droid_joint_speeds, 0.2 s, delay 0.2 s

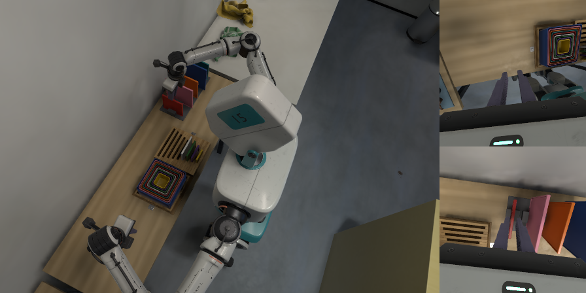R joints 110 51 -109 98 96 -79 48, 514 -274 1011, 14 0 -99, -4 -100 0, 16. L joints 90 85 -67 115 111 -104 35, 345 365 1088, 0 -21 -98, 0 -98 21, 24. Torso joints 399. Base. Camera 94 427 2172, 9 -43 -90, -91 -39 10

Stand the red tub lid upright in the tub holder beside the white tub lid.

[-0.11, 0.01, -0.02, 0.02, -0.09, 0.10, 0.03, 0.88, 0.00, 0.00, 0.00, 0.00, 0.00, 0.00, 0.00, 0.81, 0.000, 0.000, 0.000, 0.00]
